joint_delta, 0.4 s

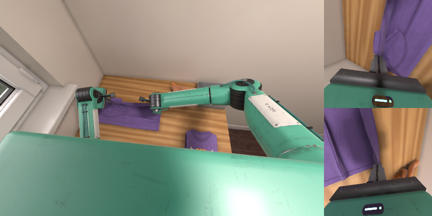R joints 65 6 -109 86 -141 70 8, 544 72 46, 42 0 -91, 91 0 42, 3. L joints 0 6 16 114 13 -89 -102, 519 385 107, 45 1 -89, -89 -1 -45, 4. Torso joints 791. Base. Head 6 60. Camera 121 8 765, 50 5 -87, 10 -99 0

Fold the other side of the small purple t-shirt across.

R487497475523415521561497 L411474526535528614469502 T499 B500500500
